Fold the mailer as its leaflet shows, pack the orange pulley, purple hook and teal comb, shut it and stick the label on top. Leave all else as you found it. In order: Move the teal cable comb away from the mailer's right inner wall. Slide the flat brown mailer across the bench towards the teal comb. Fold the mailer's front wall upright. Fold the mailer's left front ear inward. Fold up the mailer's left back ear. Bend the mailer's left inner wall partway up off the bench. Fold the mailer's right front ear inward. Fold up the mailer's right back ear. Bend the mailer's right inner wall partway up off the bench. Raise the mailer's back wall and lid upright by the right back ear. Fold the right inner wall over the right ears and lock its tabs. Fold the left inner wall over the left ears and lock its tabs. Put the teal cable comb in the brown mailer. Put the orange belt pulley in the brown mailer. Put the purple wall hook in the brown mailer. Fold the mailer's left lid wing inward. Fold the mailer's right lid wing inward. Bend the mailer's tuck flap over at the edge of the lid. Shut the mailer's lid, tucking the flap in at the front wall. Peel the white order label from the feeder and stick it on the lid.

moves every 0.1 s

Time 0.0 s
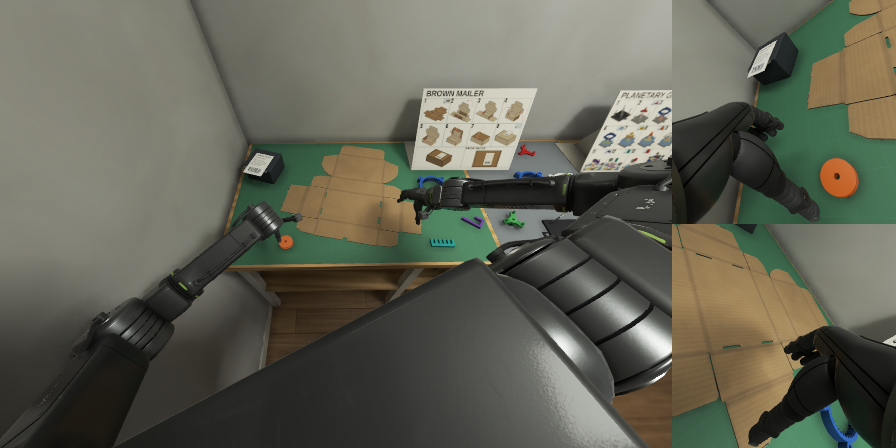C558 R559653355500600500457500590081t513490603i518589604m503590605r489590602l476588586e610561294 L450652340500600500543500410081t513510603i518411604m503411605r489410602l476412586e415603257 E474558

R500499498 L500499499
B500496495
B498487484
L501499499 B496476468
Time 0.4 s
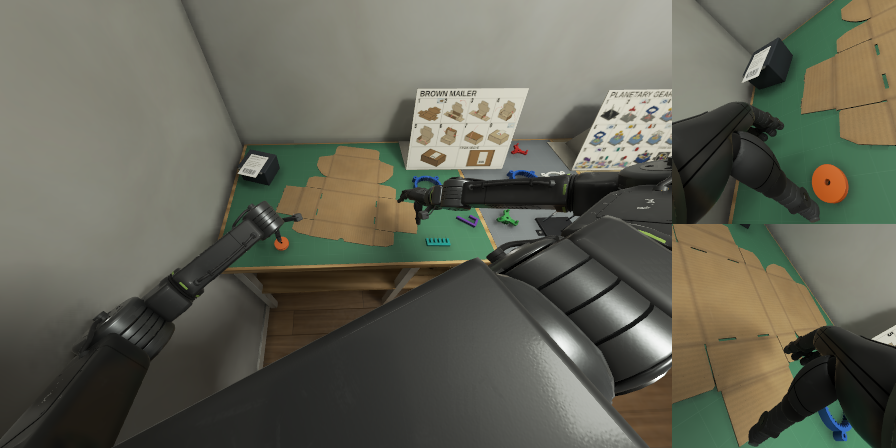C558 R560652356500600500457501590081t513490603i518589604m503590605r489590602l476588586e613561294 L451653340501600500543500410081t513510603i518411604m503411605r489410602l476412586e417603258 E474558

B494464453
B493455441
B492450434
B491448432
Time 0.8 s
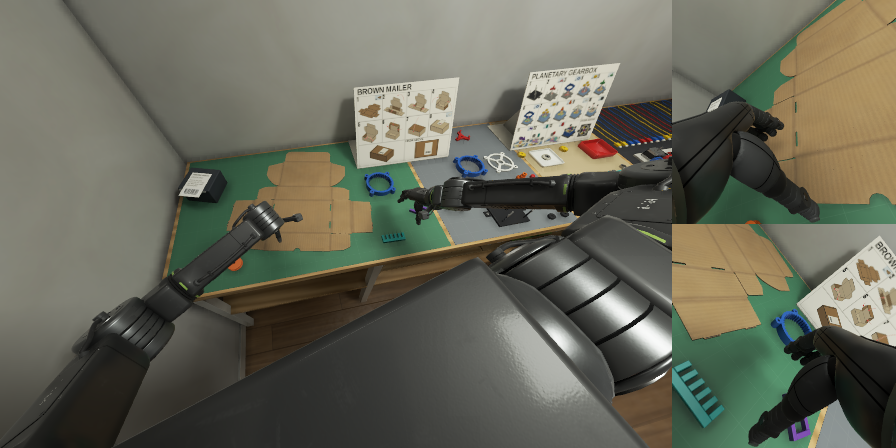C558 R559653355500600499457501590081t513490603i518589604m503590605r489590602l476588586e606561295 L451652340500600500543500410081t513510603i518411604m503411605r489410602l476412586e411603253 E474558

B491450434
B492454440
B494462450
B496472463
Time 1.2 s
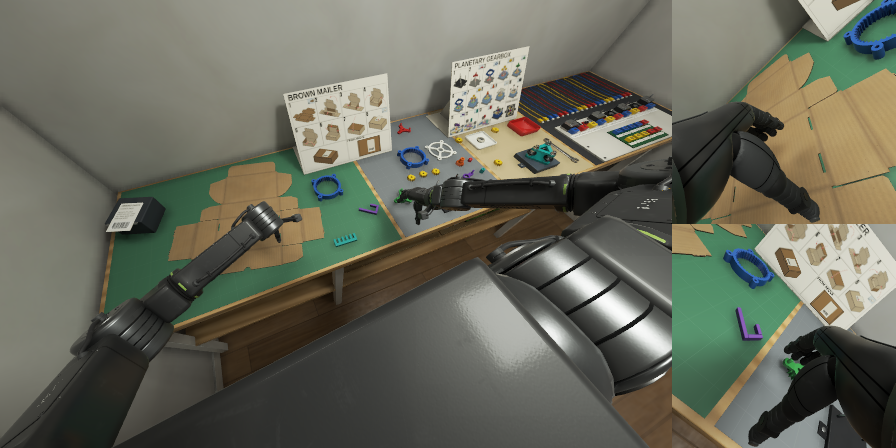C558 R558653355499600499457500590081t513490603i518589604m503590605r489590602l476588586e606561295 L450652340500600500543500410081t513510603i518411604m503411605r489410602l476412586e411603255 E474558

B498485479
hold
hold
hold
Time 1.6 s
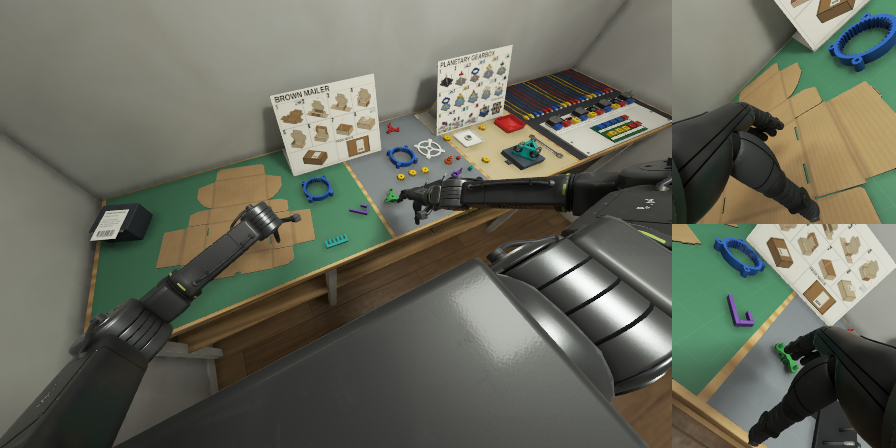C558 R558652355500600500457500590081t513490603i518589604m503590605r489590602l476588586e611561294 L450653340500600500543500410081t513510603i518411604m503411605r489410602l476412586e415603257 E474558

hold
L504499500
hold
hold
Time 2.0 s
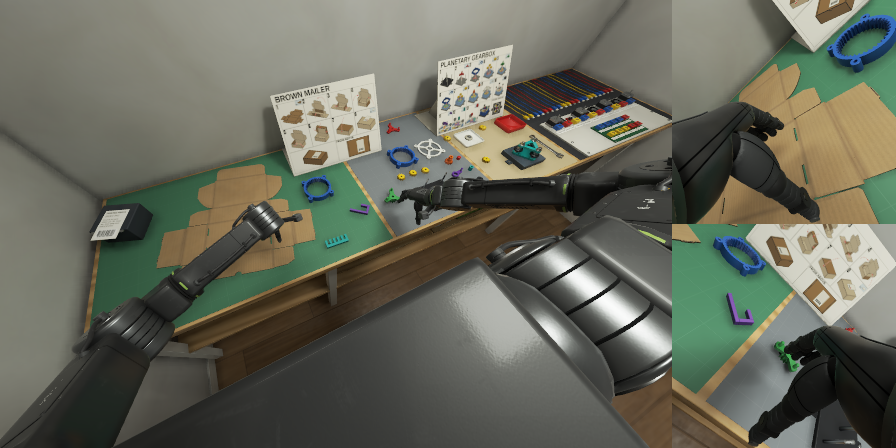C558 R559653355500600499457500590081t513490603i518589604m503590605r489590602l476588586e610561294 L450652340500600500543500410081t513510603i518411604m503411605r489410602l476412586e414603257 E474558

hold
R482485493t500502501i500498501m500498500r500498500l500499501 L496488486502508500500
R466472489501501500500t500507501i500493501m500492500r500492500l500495503 L495477474504515500500
R453462485501502500500t500511501i500488501m500488500r500488500l500491504 L494468464505521500500
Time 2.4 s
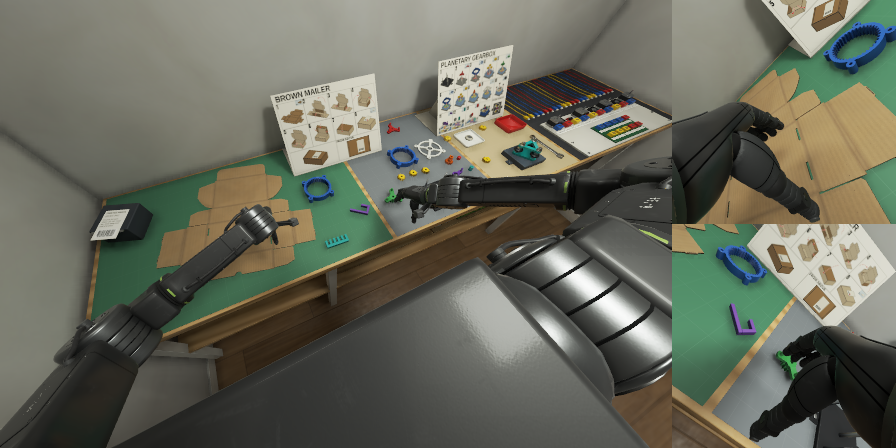C558 R553648354500600500457500590077t513495604i518583606m503584605r490584602l476585588e610560294 L450648336500600502535502406081t513510603i518411604m503411605r489410602l476412586e411603254 E474558

R448457483501502500500t500507500i500495500m500495500r500495500 L493465459505524499500
R446456483501502500500t500505500i500496500m500495500r500496500l500498501 L492464458505525499500
R446456484501502501500t500504500m500498500l500499501 L492464458505525499500
R446457484t500511501i500493501m500495500 L493464459505525500500e459475465
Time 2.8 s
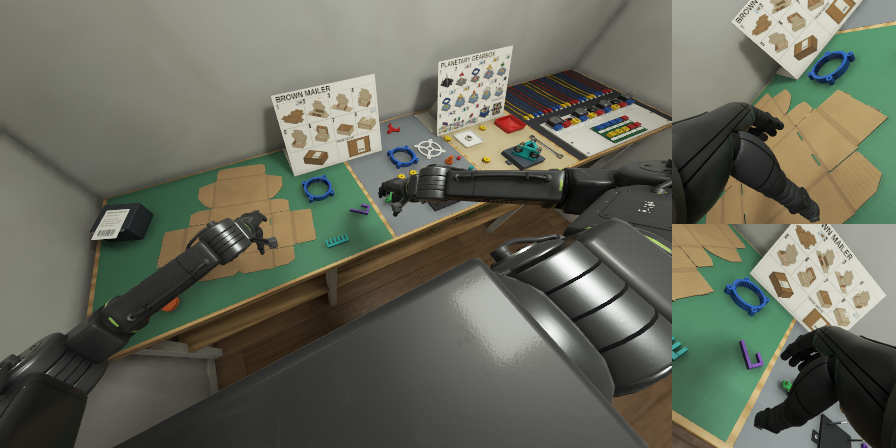C558 R538636350500600501460499591064t513501604i518578606m503578605r490579602l476580590e610563295 L448639325502600507512507401081t513510603i518411604m503411605r489410602l476412586e397599243 E474558

R446457484501501501500t499500500i500499500m500499500r500499500 L493464459505525500500e461471464
R446456483501501500500t500497500 L493464459505525500500e463468463
R447457484501502500500e467545522 L492465459505524499500e466467462
R452461486e465534527 L493468463505522499500
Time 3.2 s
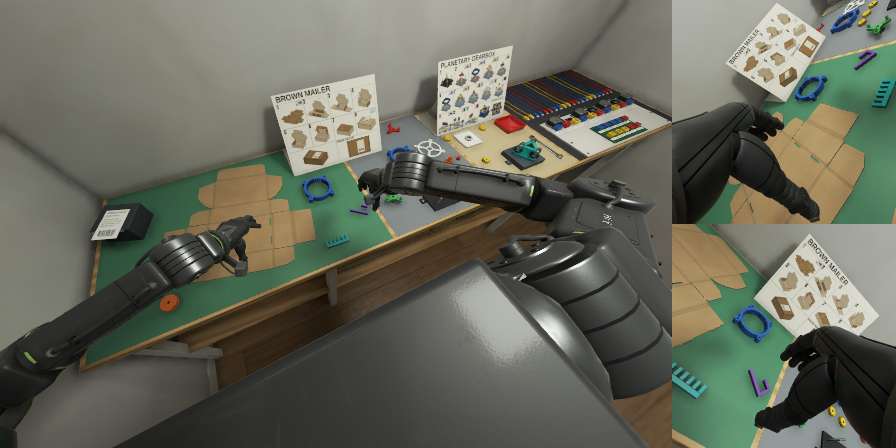C558 R519621345499600502462498592063t513502605i518577606m503577605r490578602l476578591e603577299 L445626311505599513482514403081t513510603i518411604m503411605r489410602l476412586e385590232 E474558

R458467488e468509534 L494472468504519499500
R463471490e473480540 L495476473504517499500
R466473491501501501500e474455544 L496477475503515500500
R469473491e473443542 L496478475503515500500
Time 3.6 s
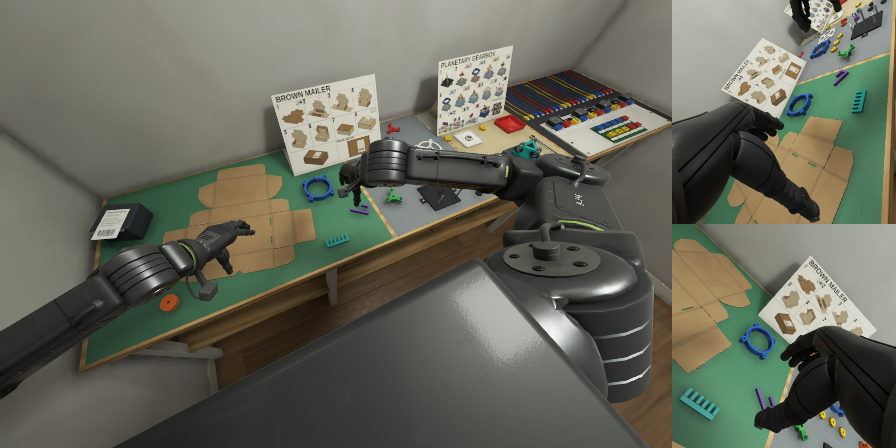C558 R507612341499600502462497592063t513502605i518577606m503577605r490578602l476578591e593575311 L444618303508598516464518408081t513510603i518411604m503411605r489410602l476412586e379581222 E474558

R470473490e471438538 L495478475503515500500
R475476490501502500500e472442531 L496481477503513499500
R484483494e481461519 L497486485
Re490479509
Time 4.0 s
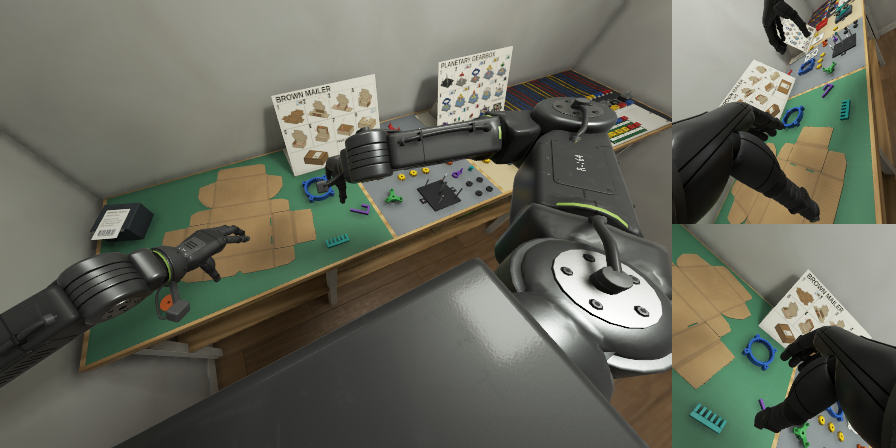C558 R499606339499600504464496593063t513502605i518577606m503577605r490578602l476578591e585558322 L443613297510598518453521414081t513510603i518411604m503411605r489410602l476412586e376573215 E474558

L500497497500502500500
hold
R501499499
hold
hold
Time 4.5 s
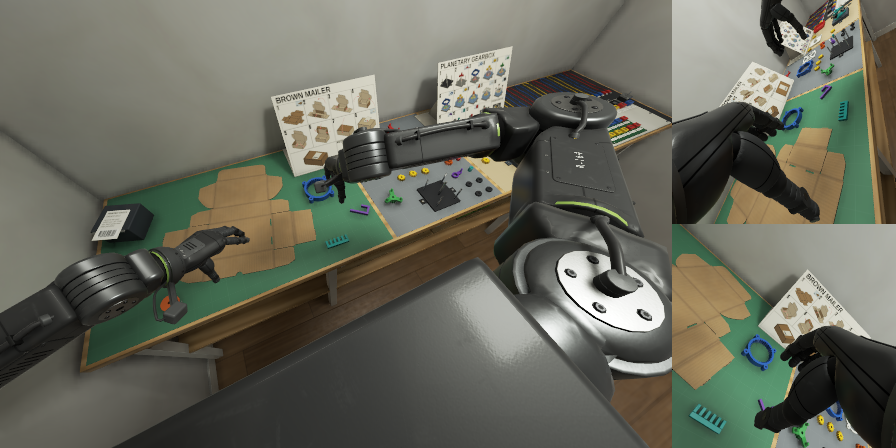C558 R499606339499600503464496593063t513502605i518577606m503577605r490578602l476578591e584557323 L443613296510598518452521415081t513510603i518411604m503411605r489410602l476412586e375573214 E474558

hold
hold
R501498498 L501499498
hold
hold
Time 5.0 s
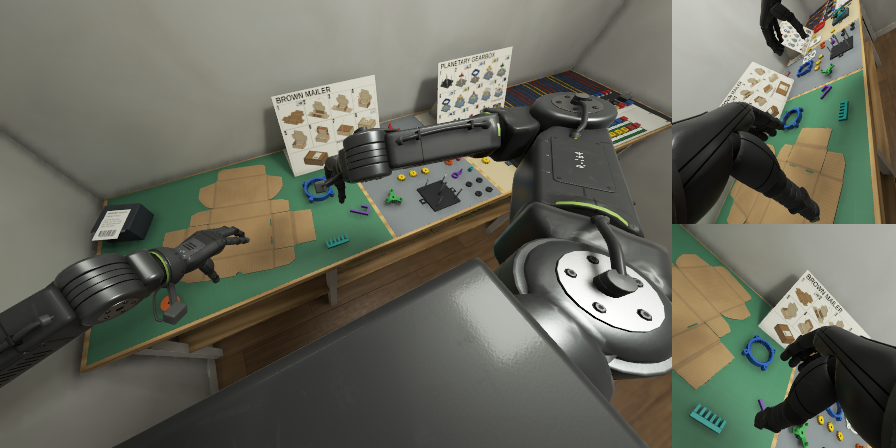C558 R499605339499600504464496593063t513502605i518577606m503577605r490578602l476578591e584557323 L443613296510598518452521415081t513510603i518411604m503411605r489410602l476412586e375573214 E474558

hold
hold
R500501499e500500501 L500501499e500503501
R501504499e500503501 L500504499e500506501
R501510499e500509500 L500510499e500512501
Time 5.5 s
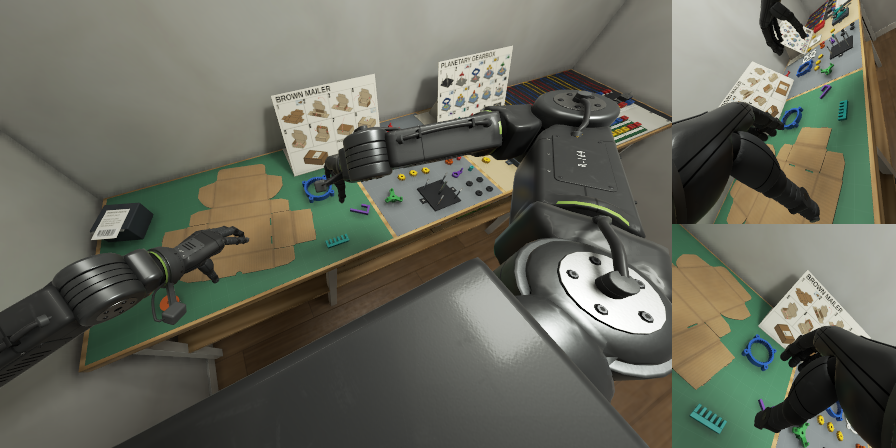C558 R499605339499600504464496593063t513502605i518577606m503577605r490578602l476578591e584555323 L443613296510598518452521415081t513510603i518411604m503411605r489410602l476412586e375572214 E474558

R501517499e500517500 L501516499e500518501
R500524499e499523500 L501524499e500524500
R500530499e499528500 L501530499e501528500
R500530499e499528500 L500530499e501528500
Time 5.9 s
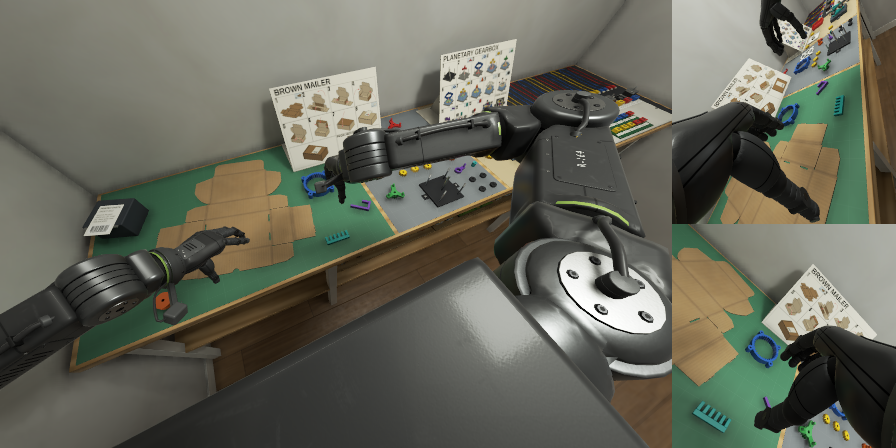C558 R499606339499600503464496593063t513502605i518577606m503577605r490578602l476578591e584555323 L443614296510598518452521415081t513510603i518411604m503411605r489410602l476412586e375572214 E474558

R500529499e500527500 L500529499e500527500
R501527499e500527500 L500527499e500527501
R501527499e500528500 L501527499e500528501
R501526499e500527500 L501526499e500527501
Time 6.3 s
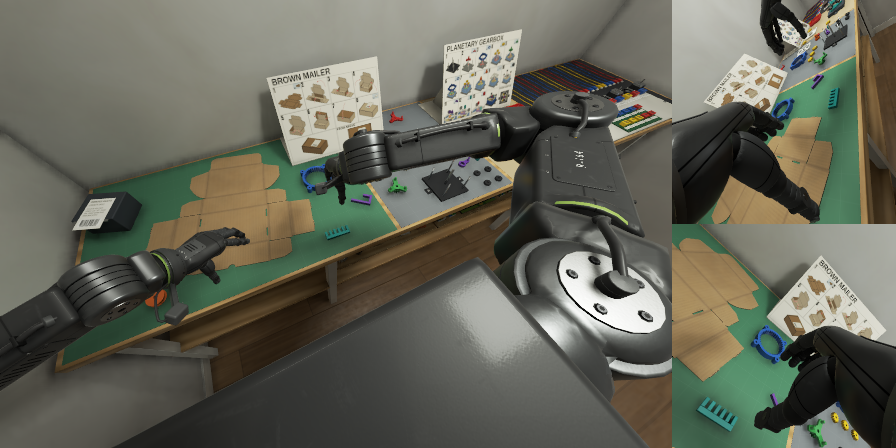C558 R499606339499600504464496593063t513502605i518577606m503577605r490578602l476578591e584555323 L443614296510598518452521415081t513510603i518411604m503411605r489410602l476412586e376572214 E474558

R500525499e500526500 L501525499e500526501
R500524499e499525500 L500524499e500525500
R500523499e499525500 L500524499e500525500
R500523499e500525500 L500524499e500525500
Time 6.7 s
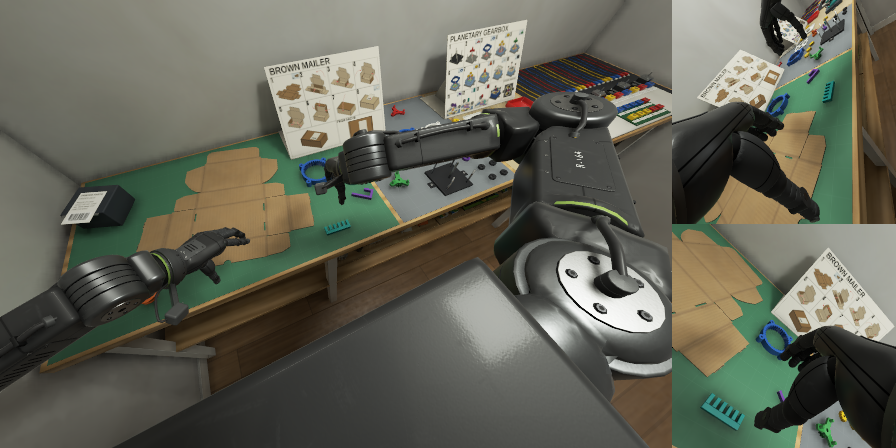C558 R499606339499600504464496593063t513502605i518577606m503577605r490578602l476578591e584556323 L443614296510598518452521415081t513510603i518411604m503411605r489410602l476412586e376573214 E474558

R501523499e500524500 L501524499e500525501
R501524499e500525500 L501524499e500525501
R501525499e500525500 L501525499e500525501
R500525499e499525500 L500525499e500525501
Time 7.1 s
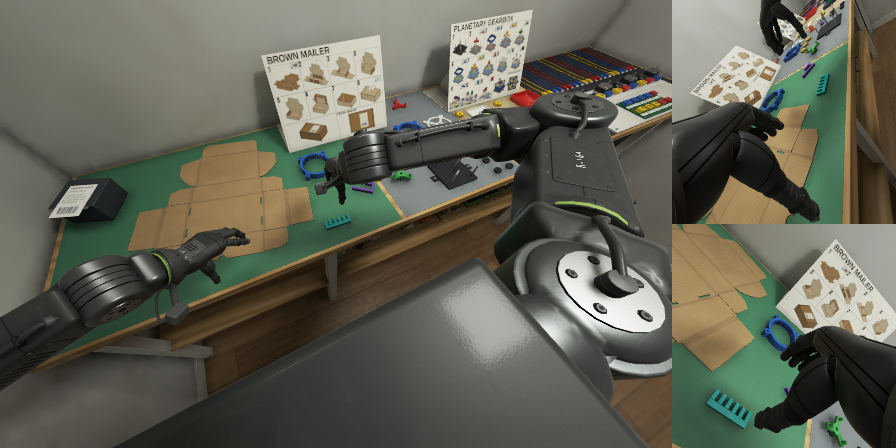C558 R499606339499600504464496593063t513502605i518577606m503577605r490578602l476578591e584555323 L443614296510598518452521415081t513510603i518411604m503411605r489410602l476412586e376573214 E474558

R500525499e499526500 L500525499e500526500
R500524499e499525500 L500524499e500525500
R500523499e500524500 L500523499e500524501
R500522499e500524500 L501522499e499524501
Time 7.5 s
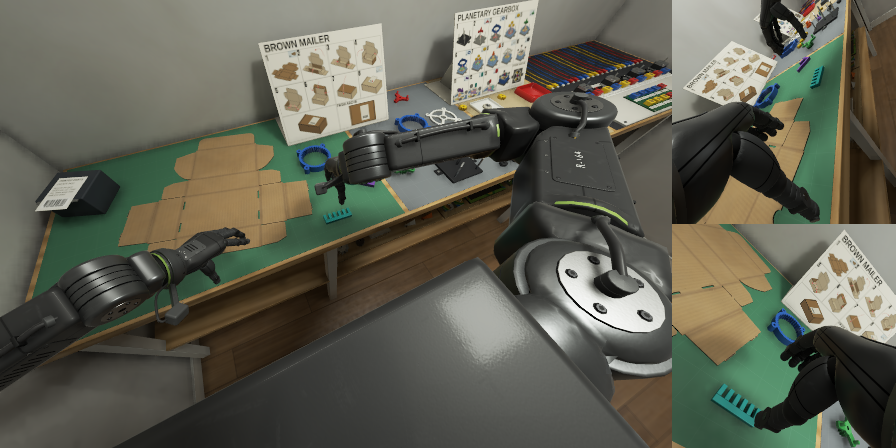C558 R499606339499600504464496593063t513502605i518577606m503577605r490578602l476578591e584555323 L443614296510598518452521415081t513510603i518411604m503411605r489410602l476412586e376572214 E474558

R500519499e500523500 L501519499e499524501
R501514499e500518500 L501514499e499518501
L500507499
hold
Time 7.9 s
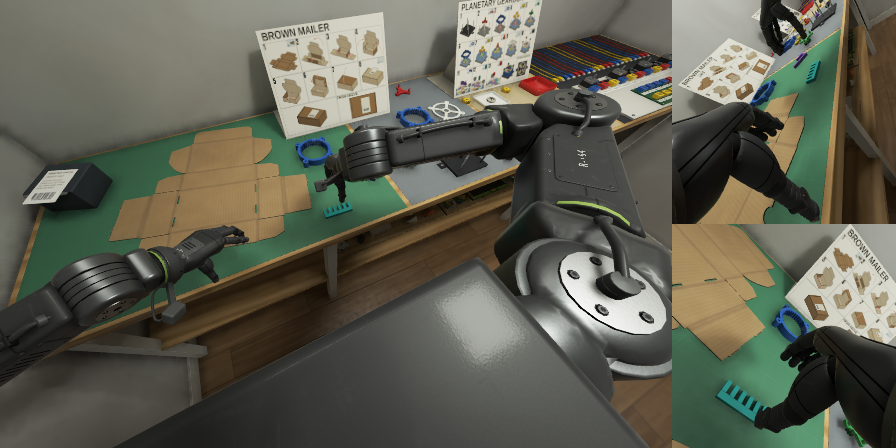C558 R499604339499600504464496593063t513502605i518577606m503577605r490578602l476578591e584555323 L443612296510598518452521415081t513510603i518411604m503411605r489410602l476412586e375572214 E474558

hold
hold
E506498
E527490
E558478
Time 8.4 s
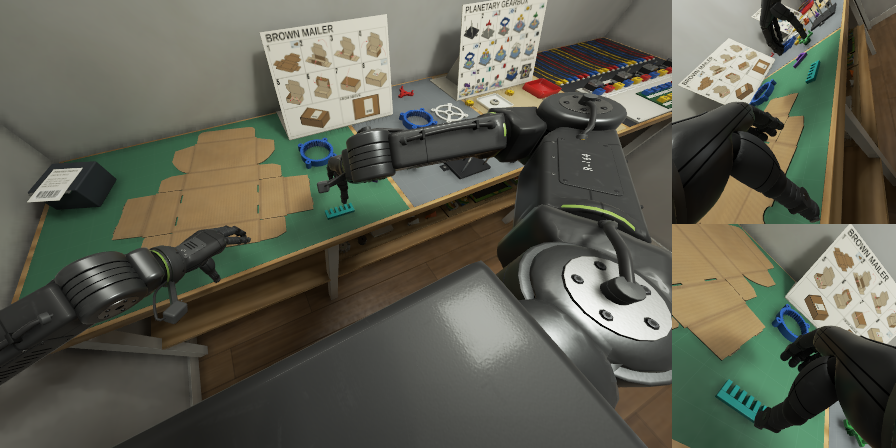C557 R502605339499600504467496594063t513502605i518577606m503577605r490578602l476578591e587556320 L445613298511598518449521416081t513510603i518411604m503411605r489410602l476412586e375573217 E476557

E585468
E595464
E583468
E553480
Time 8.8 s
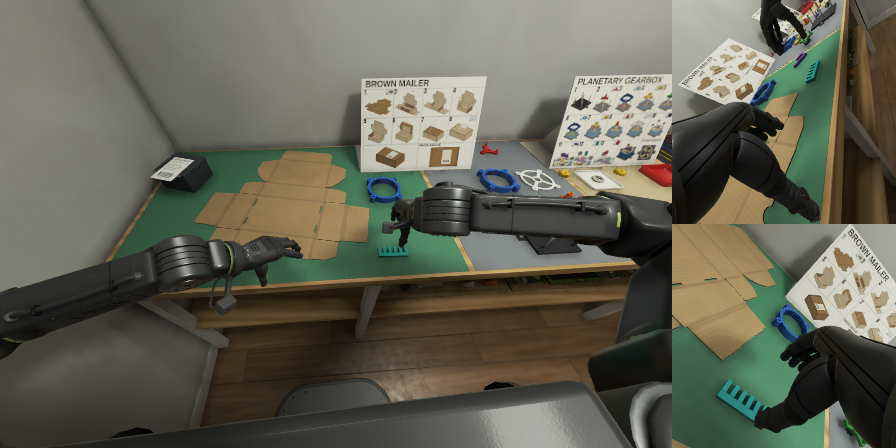C549 R540608329500600504502496600063t513502605i518577606m503577605r490578602l476578591e613559281 L472616311517598513423521440081t513510603i518411604m503411605r489410602l476412586e378576260 E497549

hold
hold
hold
hold
hold
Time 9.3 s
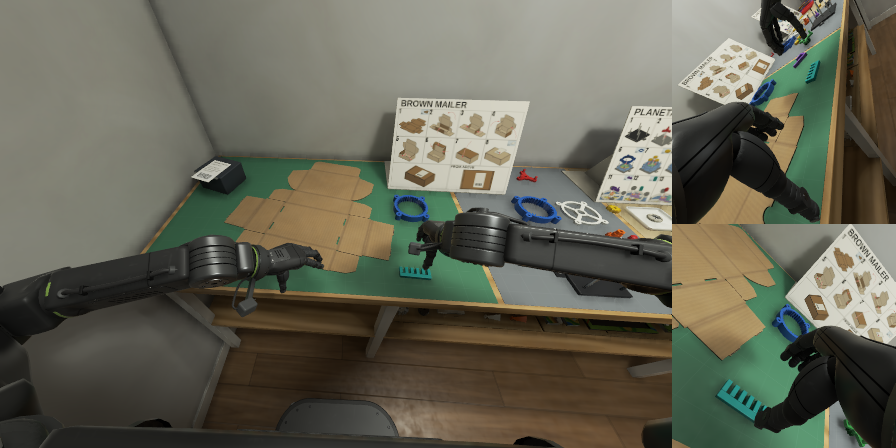C547 R549608324501600504511496599063t513502605i518577606m503577605r490578602l476578591e617559271 L480616312518598511418521447081t513510603i518411604m503411605r489410602l476412586e382576271 E502547

hold
R501520500t500502500i500498500m500497500r500497500l501497501e499501502
R502540501t500504500i500496500m500495500r500495500l501495501e498508503
R502554501499499500500m500495500r500495500
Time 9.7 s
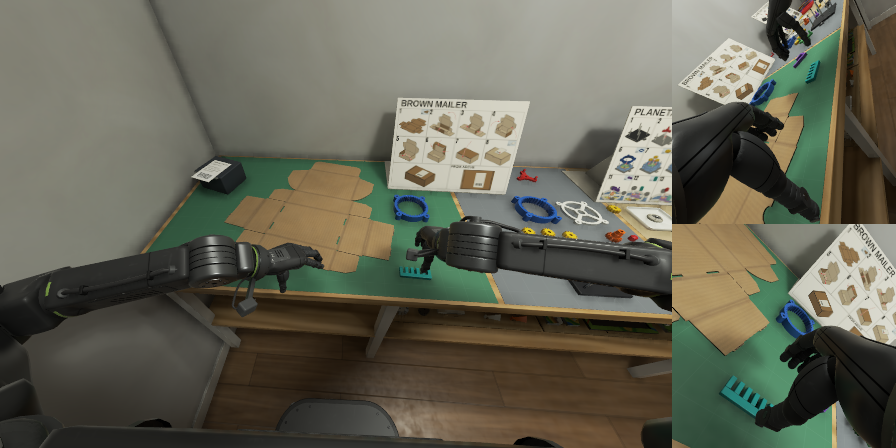C547 R550615325501600504511496599057t513504605i518574606m503573605r490574602l477574592e617560271 L480616313518598511418521447081t513510603i518411604m503411605r489410602l476412586e382576271 E502547

R502556500t500504500i500496500m500495500r500495500l500495500
R501547499t500503500i500496500m500495500r500495500l499495500
R500535498t500503500i500496500m500495500r500495500l500495500
R500521498t500503500i500496500m500495500r500495500l500495500
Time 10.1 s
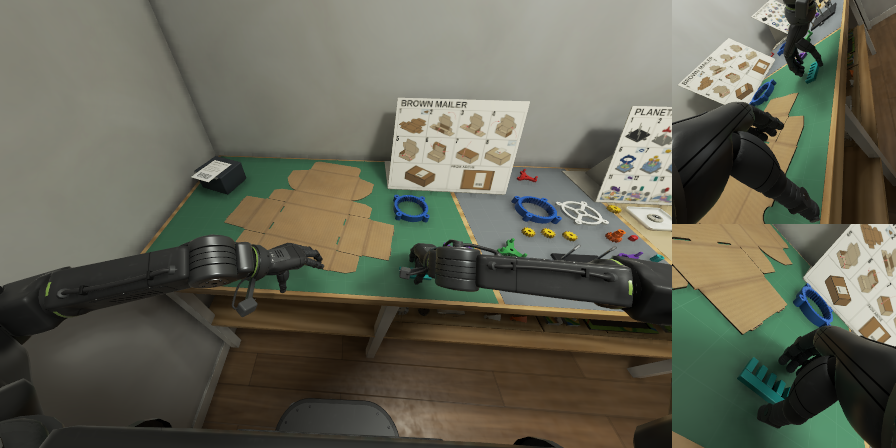C547 R550630325501600503510497599048t513508605i518569606m503567605r490568602l477568592e616566272 L480616312518598511418521447081t513510603i518411604m503411605r489410602l476412586e382576271 E502547

Rt500504500i500496500m500495500r500495500l500495500
Rt500504500i500495500m500495500r500495500l500495500
Rt500504500i500495500m500495500r500495500l500495500
Rt500504500i500494500m500495500r500495500l500495500
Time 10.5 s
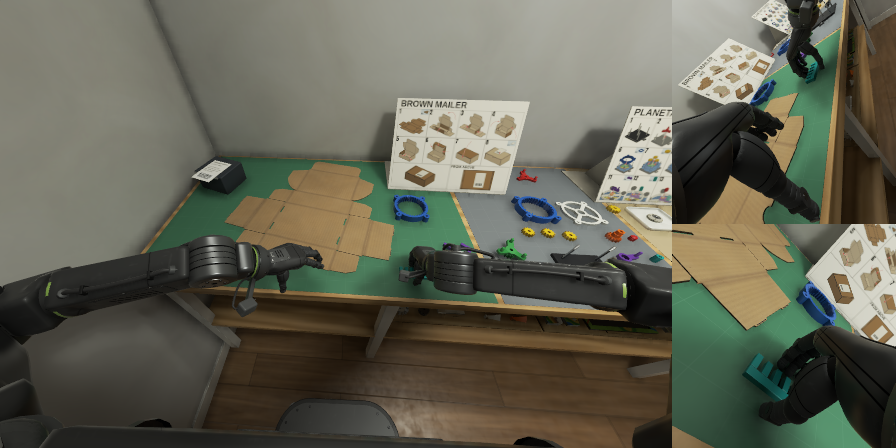C547 R550631325500600503510497599040t512510605i518563606m504561605r490562602l477561592e615567272 L480616313518598511418521447081t513510603i518411604m503411605r489410602l476412586e382576271 E502547

Rt500505500i500494500m500495500r500495500l500495500
Rt500505500i500494500m500495500r500495500l500495500
Rt500506500i500494500m500495500r500495500l500495500
Rt500507500i500494500m500495500r500495500l500495500
